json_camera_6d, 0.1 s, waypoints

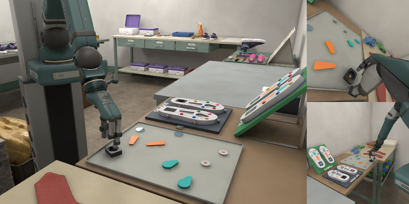R -124 106 719, -7 94 34, 58 31 -75, 35, tips 15 11 124, 15 80 125, 6 43 74. Camera 388, 0 -94 -34
{"arm": {"position": [-0.124, 0.106, 0.719], "rotation": [0.813, -0.143, 0.565, 0.578, 0.314, -0.753], "gripper": 0.035, "thumb": [0.015, 0.011, 0.124], "index": [0.015, 0.080, 0.125], "middle": [0.006, 0.043, 0.074]}}

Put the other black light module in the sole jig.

{"arm": {"position": [-0.115, 0.110, 0.715], "rotation": [0.798, -0.134, 0.588, 0.599, 0.275, -0.752], "gripper": 0.030, "thumb": [0.015, 0.014, 0.124], "index": [0.015, 0.079, 0.125], "middle": [0.006, 0.044, 0.074]}}
